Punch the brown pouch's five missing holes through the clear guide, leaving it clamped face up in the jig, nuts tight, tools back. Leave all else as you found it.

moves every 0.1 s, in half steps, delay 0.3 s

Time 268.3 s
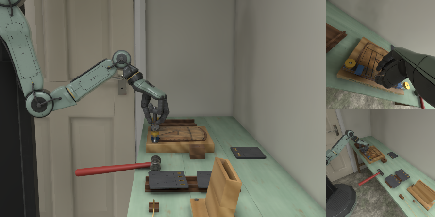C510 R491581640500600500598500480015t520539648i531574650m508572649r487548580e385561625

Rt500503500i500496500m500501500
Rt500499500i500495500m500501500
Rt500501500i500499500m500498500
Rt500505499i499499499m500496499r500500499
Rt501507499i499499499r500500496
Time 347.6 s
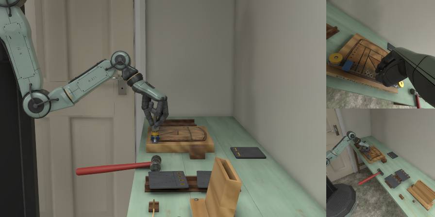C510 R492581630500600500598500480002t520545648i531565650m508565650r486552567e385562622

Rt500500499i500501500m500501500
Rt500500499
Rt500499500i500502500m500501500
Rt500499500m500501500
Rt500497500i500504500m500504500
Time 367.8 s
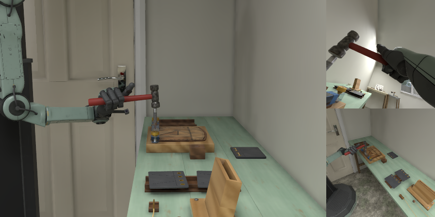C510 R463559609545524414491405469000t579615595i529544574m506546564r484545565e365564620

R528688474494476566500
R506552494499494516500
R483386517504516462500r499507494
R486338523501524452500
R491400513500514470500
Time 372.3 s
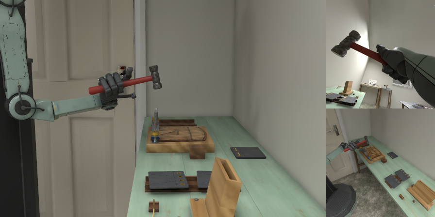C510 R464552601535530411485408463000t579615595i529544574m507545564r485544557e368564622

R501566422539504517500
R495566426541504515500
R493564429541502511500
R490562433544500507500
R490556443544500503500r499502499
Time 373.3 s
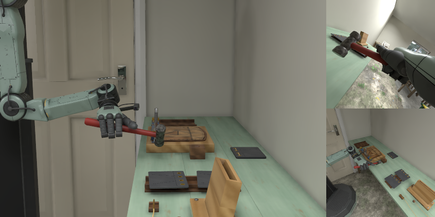C510 R463590563512588455506454411000t579614595i529545575m507545564r485544557e365564620

R498508472532496476500
R498504476530496476500
R499510486532498478500
R500522496535500482500
R500538506539500489500
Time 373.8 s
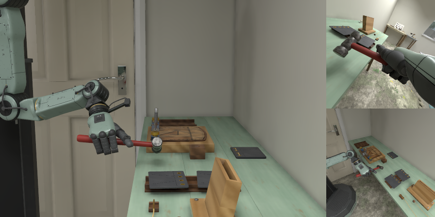C510 R462597554525596488506486401000t579614595i529545575m507545564r485544557e363564620

R499546514540500495500
R499544516534500496500
R499532512526500498500
R497522508514500497500
R498516502
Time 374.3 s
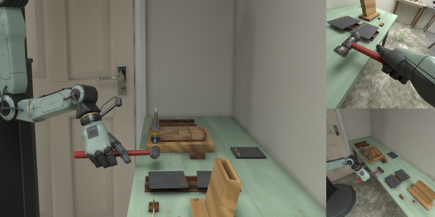C510 R463606556535591522506521402000t579614595i529545575m507545564r485544557e365564619

R498512502500500498500
R500512500498500500500i500501494m500502497r499502498
R500508500i499503510m500501515r500499515
R498504502498500500500i500520536m499514546r500509544
Rt500500501i501549549m499547565r499538563
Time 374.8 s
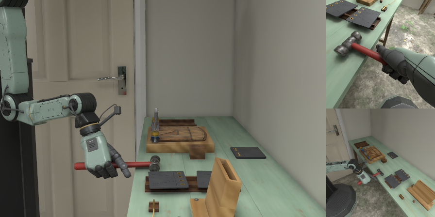C510 R462613558535587534506534406000t579614595i529545575m507545564r485544557e367564618

Ri502546534m500552550r498551551
R500500500i501530515m500538522r498545525
Ri500513503m500515505r499521506
Rm500508501
Ri500503500m500506501
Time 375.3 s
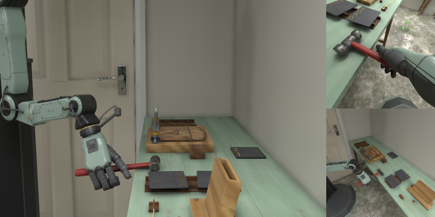C510 R462614558535588533506533406000t580614595i530575619m507571622r485563613e367564618

hold
hold
hold
hold
R502502500
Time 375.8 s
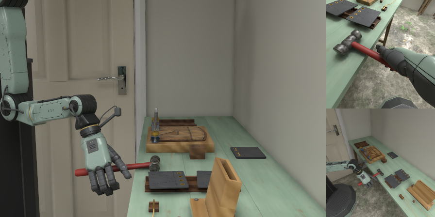C510 R462614558535588533506533406000t579614596i530597625m506601633r483595627e367564618

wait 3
R494488494
R489474489
R483458483
R479446477
R476438472
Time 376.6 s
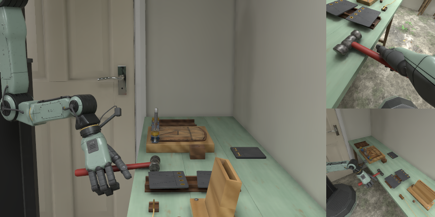C510 R462613558535588533506533406000t579614596i530597625m506601633r483595627e367564618

R476438472
R481450479
R487466485
R493480491
R496488494
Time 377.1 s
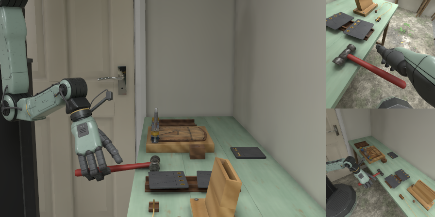C510 R456599551535588532506532406000t579614596i530597625m506601633r483595627e368564616

R498492498
hold
R500500500
hold
Ri500500501
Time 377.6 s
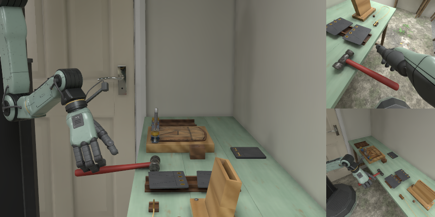C510 R454593549535588533506533406000t579614596i530597625m506601633r483595627e370564615

Rt508489507i500503508m500501502r500499500
Rt513456529i500511519m500505506r500487496
Rt493420547i501521521m501513511r501467482
Rt449397545i501526512m502520513r503459468
Rt437417524i500510505m502514508r504471463
Rt450456506i500500502m501508504
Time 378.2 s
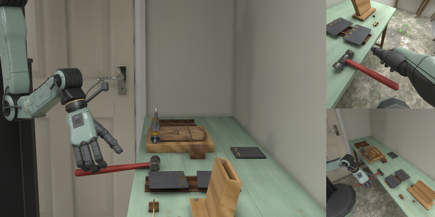C510 R454593549535588533506533406000t591588614i530606641m506605638r483586624e370564615

Rt479478497i500500501m500504502
Rt489491497m500503501r500498494
Rt493495498
R506498504498496500500t495505501i500497500m500495500r500499497
R519490517496488502500t498509501i500493500m500492500
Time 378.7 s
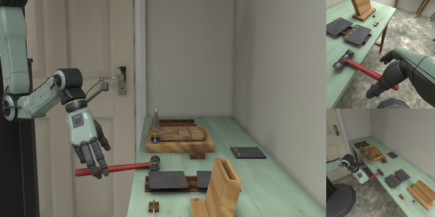C510 R454593549535588533506533406113t527492649i531623650m508624649r486550584e370564615

R536482534494478504500t499511501i500491500m500489500
R553472552490466503500t500509500i500492499m500489500
R566464568486456505500t500506500i500492499m500489500
R573458585482448505500t500504498i500491499m500489500
R572454597482444505500t500503498i500490500m500490500
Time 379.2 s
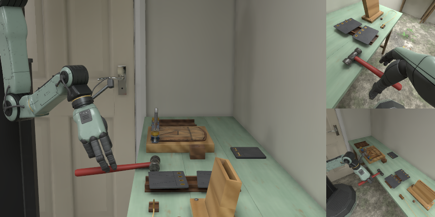C510 R460590554529590533517529406100t519497649i530614650m508616650r486548580e371563614

R565454604482444505500t500506500i500490500m500490500
R559454608482446503500t500508500i500490500m500489500
R551456612482446501500t500510500i500489500m500489500
R545454615482446501500t500511500i500489500m500489500
R537454615484448501500t500511500i500489500m500489500
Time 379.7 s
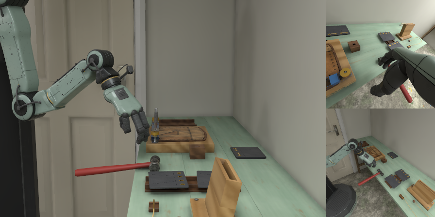C510 R478578580509596525561515422074t520506649i530599650m508599650r486548580e380562613

R531454614484450499500t500511500i500490500m500495500
R523458612484452497500t500510500i500496500m500495500
R514464599486458497500t500510500i500497500m500497500
R507472575490470499500t500505499i500497499m500495499r500500499
R503480550494480500500t500499500i501500500m500499500
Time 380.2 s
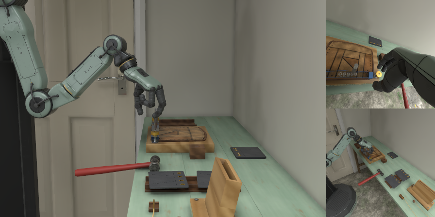C510 R488566611500600508591503459042t520523649i530583650m508584650r486548580e390561618

R502490528498488500500t500501500i500500501
R501496514500494500500t500503500i500500501m500499500
R500498504t501516497i499493499m500493498r500500498
Rt500501500i500499499m500501500r500500501
Rt499498501i500501500m500503501r500500501
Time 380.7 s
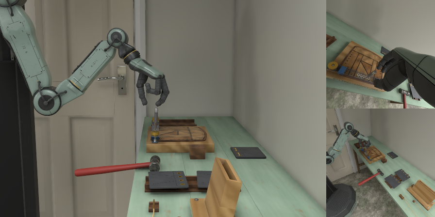C510 R489560626500600500598500480034t520528648i531581650m508580650r486548579e394559622

hold
R502504502
R507512509
R511524513t500501500m500499500
R509536513i500499500
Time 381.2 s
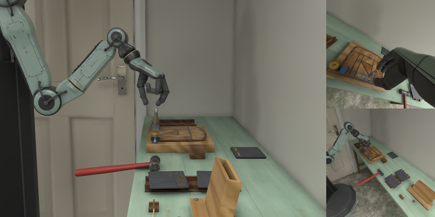C510 R489560627500600500598500480030t519532649i530580650m508581650r486548580e394559623

R505548508t500504500i500497500m500497500
R502560504t500503500i500499500m500499500
R500558502t501507499i500498500m500497499r500500498
R498538500t500502500i500498500m500497500r501500500
R498522500t500502499m500498499r501500500
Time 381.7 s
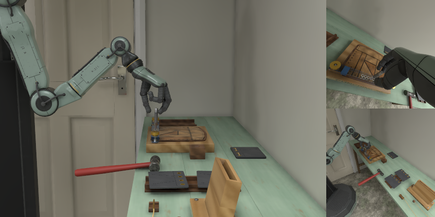C510 R492570629499600500598501480026t519534649i530578650m508579650r486548580e391560623

R500516502t500499500m500500501r500500501
R500516502i500499500m500499500
R498514500
R500510500m500499500
R500504500
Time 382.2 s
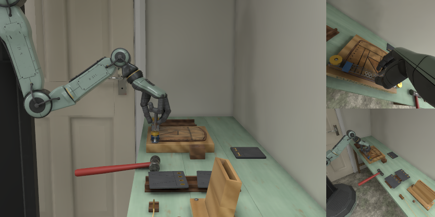C510 R492579630500600500598500480021t520537648i530576650m508577650r487548579e386562622

hold
R500500500
Rt500502500i500497500m500497500
Rt500504500i500495500m500495500
Ri500495500m500495500
Rt500503500i500495500m500495500
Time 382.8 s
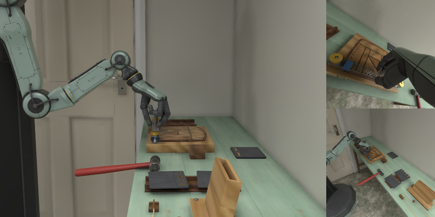C510 R491581630500600500598500480020t520537648i530576650m508576650r487548580e384562622

Rt500503500i500495500m500495500
Rt499503501i500495500m500494500
Rt499503501i500494500m500494500
Rt500500499i500499499m500499499
Rt501504498i500498499m500498498r500500499
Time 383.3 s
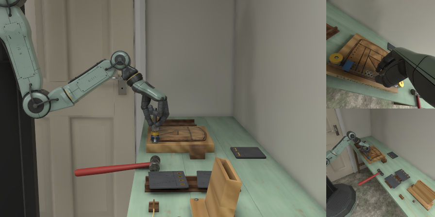C510 R491581630500600500598500480008t520542648i531569650m508569650r487548580e384562622

Rt501509496i499497498m500497497r500500497
Rt501511497m500495498r500500496
Rt500506499i499497499m500497499
Rt500505499r500500497
Rr500500497
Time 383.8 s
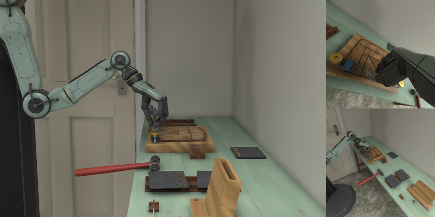C510 R491581630500600500598500480004t520543648i531566650m508566650r487548578e384562622

Rr500500497
Rr500501497
Rr500501497
R500494500
R500482500r500501498
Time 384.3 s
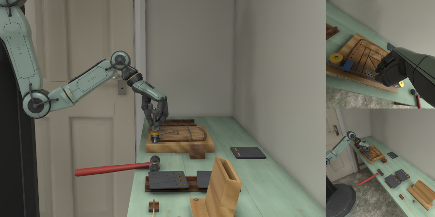C510 R491581630500600500598500480004t520544648i531566650m509566650r487548573e384562622

R500472500
R500466498
R501472490t500506498i499496499m499496498r500501498
R501490482t500507498
R501502480t501508497i499495498m499495498r500501499
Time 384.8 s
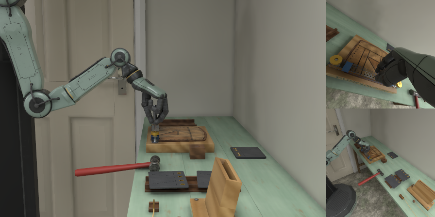C510 R491577630500600500598500480004t520544648i531566650m509566650r487550569e386561622

hold
Rt500509497i499495498m500495498
hold
hold
R500502500
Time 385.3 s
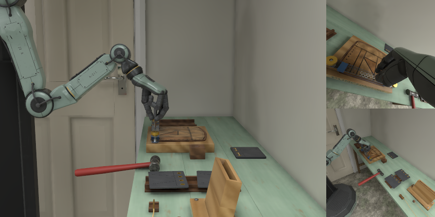C510 R492574626500600500598500480002t520545648i531565650m507565650r487551568e388561622

R500506500
R500510500
R500510500
R500510500
R498510500
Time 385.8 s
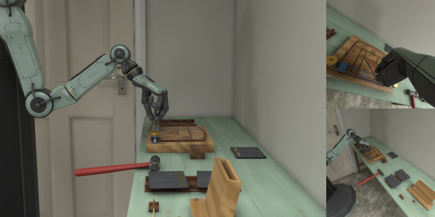C510 R492575626500600500598500480002t520545648i531565650m508565650r487551568e387561622

R498512500
R500512500
R500510500
R500510500
R500508500
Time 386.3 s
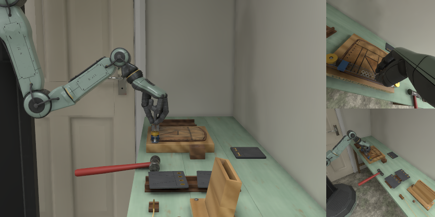C510 R492578626500600500598500480002t520545648i531565650m508565650r487551568e386562622

R500504500
hold
hold
Rt499507498m500496498
Rt500503499i500498499m500498499
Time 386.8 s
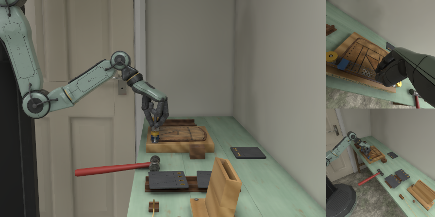C510 R492581626500600500598500480002t520545648i531565650m508565650r487551568e385562622

Rt501500500i500501500m500501500
Rt500499500
Ri500501500m500501500
Rt500499500i500501500m500501500
Rt500498500i500502500m500502500
Rt500494500i500507500m500507500r500499502
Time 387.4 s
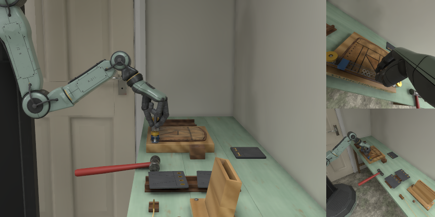C510 R492581626500600500598500480004t521543648i531567650m508567650r487551568e385562622

Rt499490500i500513499m500514499r500498506
Rt499490501i500512500m500513500r500499506
Ri500507500m500507500r500499507
Rt500498501r500499506
Rr500499505
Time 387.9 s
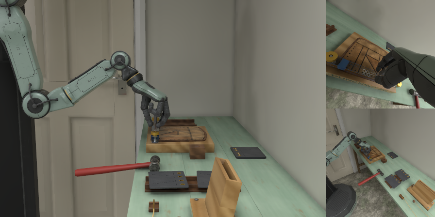C510 R492581626500600500598500480018t520537648i531574650m508574650r487550570e385562622

R498488500
R498472500t500500499
R500448500
R500428500
R499428486502504502500
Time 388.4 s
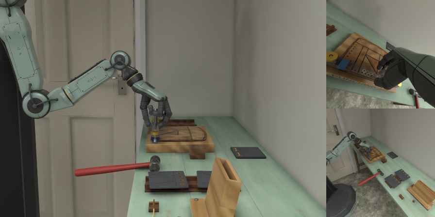C510 R492580626500600500598500480031t520532649i531581650m508581650r487549579e385562622

R498442464506512504500
R494478433514524507500
R490518405520536507500
R481538389521542509500
R475542388521544509500
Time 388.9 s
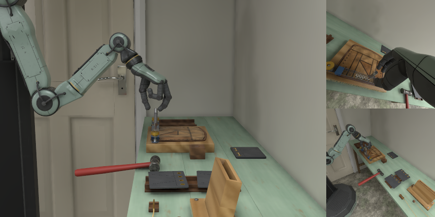C510 R491563623499600502597501476031t520531648i531581650m508581650r487549579e394559621

R469542394522544507500
R463540395522544505500
R457540397522546505500
R452540401522546505500
R448538406522546505500
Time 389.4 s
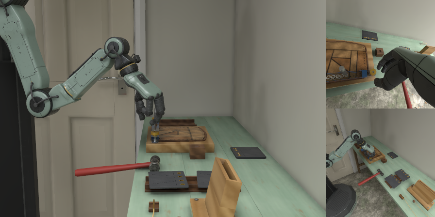C510 R486572595496597524580517443031t520531648i531581650m508581650r487549579e392560613

R444536410522546503500
R440536414522546503500
R433536417522546501500
R435532426520544501500
R438528436518542501500
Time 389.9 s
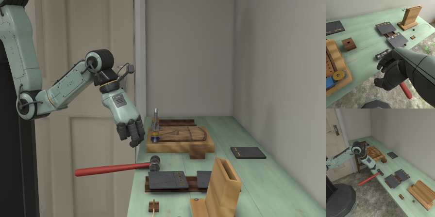C510 R472582569508589546548537420031t520531648i531581650m508581650r487549579e385561606

R449524451516534501500
R462516467510522501500
R475510480506514500500
R487506489504508500500
R494502494500504502500
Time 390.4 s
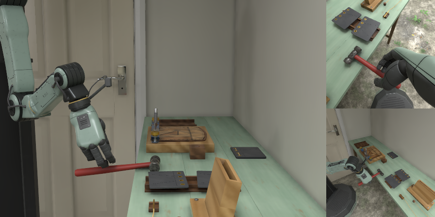C510 R456590550528578556515554417031t520531648i531581650m508581650r487549579e379561603

hold
R500500500500500500500
hold
hold
Rt509504501i500508501m500502501
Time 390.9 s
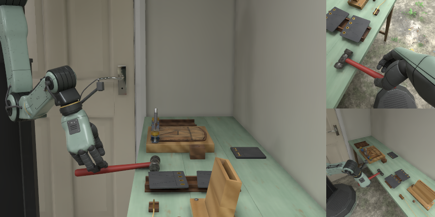C510 R453592547532576556508557418031t520531648i531581650m508581650r487549579e377562603

Rt539522495i502528501m501520505r500498512
Rt558544479i503563488m500560500r497517547
Rt551563459i503571474m499578487r493572562
Rt516568448i501551473m497568475r491621523
Rt488552459i500525482m498543473r494605487
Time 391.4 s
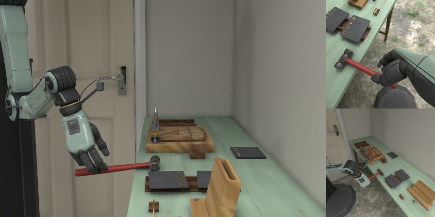C510 R453592547533576556508557418036t546543648i532600651m508594654r487547588e377562603

Rt493522479i500509492
Rt496507493i499498501m499506494r500513489
Rt502499501i498475512m500485510r501496503
Rt502497503i497449512m500454518r502470517
Rt503495506i497446502m500434509r504443515
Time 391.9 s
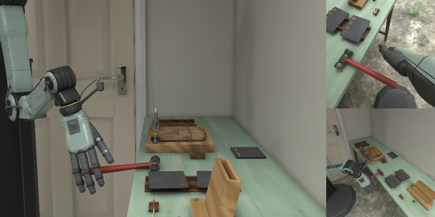C510 R453592546533576556508557418034t574621590i534666622m506680626r477670620e377562603

Rt503495504i498461493m500445498r504439503
Rm500471493r503456491
Ri500493496m500490496r501479492
Ri500497497m500495496
Ri500498498
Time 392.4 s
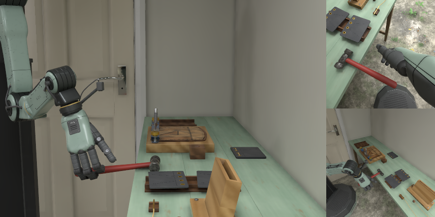C510 R453592547533576556508557418000t579616595i530602629m506609638r482607632e377562603

R504506506
R509518517500502500500
R514534529
R519548539500502500500
R521550541500504500500
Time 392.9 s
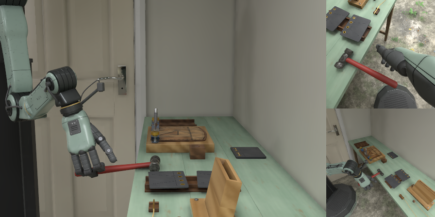C510 R453593548533576556508557418000t579615595i530597626m506602633r483594627e377562603

R520544537
R514534531500502500500
R511522523i500497499m500497499r500498499
R507514518i499487493m500485493r501486493
R505510514i499485492m500482491r501484491
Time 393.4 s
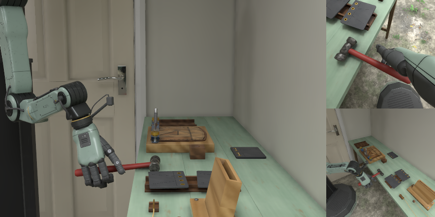C510 R458605558534576556506557418000t579615595i530597626m506602633r483594627e374563610

R505508512i499486491m500484490r501485490
R505508510i500487490m500486488r500487489
R504506506i500489489m500488488r500489488
Ri500491488m501489487r500490487
Ri500499499m501492487r501493487
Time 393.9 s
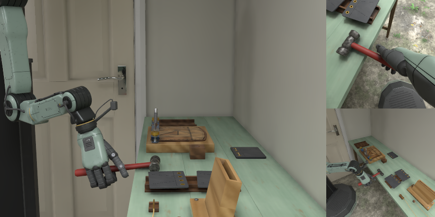C510 R460608562534576555506557418000t579615595i529580616m506582622r484576616e372563613

Ri500503504m500492486r501501501
Rm500492486
Ri500499499m500493488r500501503
Ri500499498m499500500
Ri500498498m500500499
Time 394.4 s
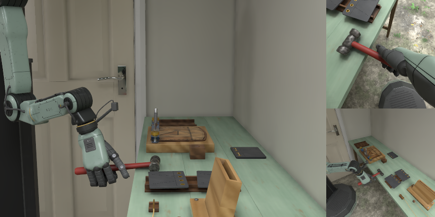C510 R461609563534576555506557418000t579615595i529573609m507565600r484566603e372563613

Ri500498497m500500499r500498497
Rt497501500i500497496r500498497
Rt496502500i500497496m500499497r500498496
Ri500497496r500498497
Rm500499496r500498497
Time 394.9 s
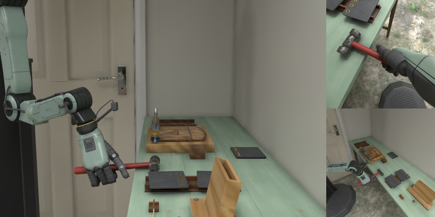C510 R461609563534576555506557418000t579615595i529570606m506561594r484565602e372563613

Rt502499501i500498497r500498497
Rt503498501i500498497m500499496
Ri500498497r500499497
Ri500498497m500499496r500499497
Ri500498497r500499497
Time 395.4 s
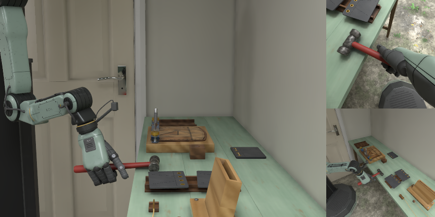C510 R461609563534576555506557418000t578616595i529567602m506559590r484562597e372563613

Ri500498497m500500496r500499497
Ri500498497m500500496r500499497
Ri500498497r500499497
Ri500498497m500500496r500499497
Ri500498497r500499497
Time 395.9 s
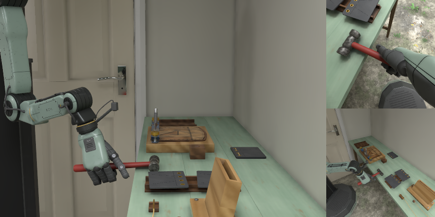C510 R461609563534576555506557418000t579615595i529564599m506557586r484561592e372563613

R500498500i500498497m500500496r500499497
Ri500498497r500499497
Ri500498497m500500496r500499497
R500496498498502500500i500498497r500499497
R500484496494502500500i500499497
